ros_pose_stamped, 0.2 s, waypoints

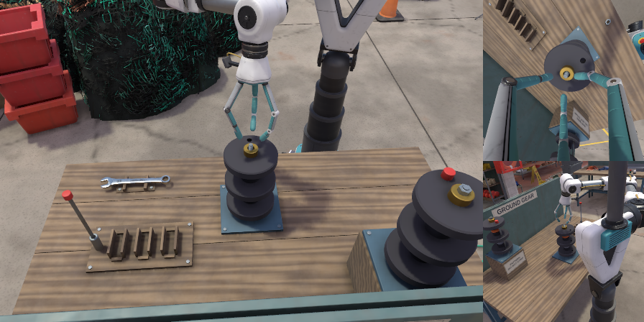R 562 -175 327, 24 4 -97, -62 77 -12, 52, tips 0 -32 199, 28 16 200, -28 17 199. Base. Camera 1242 7 971, -65 -20 -73, -28 96 -1
pose: {position: {x: 0.5616, y: -0.1746, z: 0.3267}, orientation: {x: -0.335, y: 0.934, z: -0.021, w: 0.119}}
gripper: {position: 0.0522}
thumb: {thumb_x: 0.0000, thumb_y: -0.0321, thumb_z: 0.1992}
index: {index_x: 0.0285, index_y: 0.0163, index_z: 0.1998}
middle: {middle_x: -0.0279, middle_y: 0.0168, middle_z: 0.1993}
base: {forward: 0.0000, left: 0.0000, turn_left: 0.000}

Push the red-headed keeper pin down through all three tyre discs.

pose: {position: {x: 0.5615, y: -0.1752, z: 0.3290}, orientation: {x: -0.335, y: 0.935, z: -0.021, w: 0.118}}
thumb: {thumb_x: 0.0000, thumb_y: -0.0327, thumb_z: 0.1992}
index: {index_x: 0.0290, index_y: 0.0165, index_z: 0.1997}
middle: {middle_x: -0.0280, middle_y: 0.0168, middle_z: 0.1993}
base: {forward: -0.0002, left: -0.0001, turn_left: 0.000}
